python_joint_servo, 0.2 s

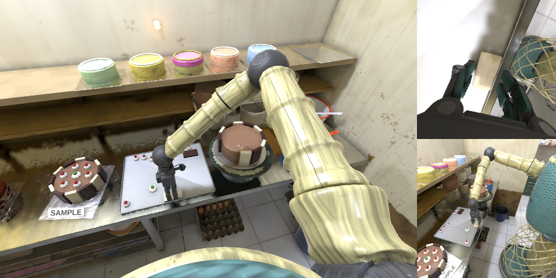R joints 103 18 45 108 98 48 -7, 616 -9 868, -9 1 -100, -99 7 10, 56. Torso joints 787. Base. Camera 128 -27 1640, 69 -24 -69, -32 -95 0
arm.servo_j([1.796, 0.320, 0.787, 1.880, 1.709, 0.838, -0.119])
arm.gripper.move(0.056)
torso.move(0.787)
base.move(0.000, 0.000, 0.000)

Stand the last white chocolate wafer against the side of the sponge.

arm.servo_j([1.774, 0.311, 0.776, 1.866, 1.689, 0.823, -0.111])
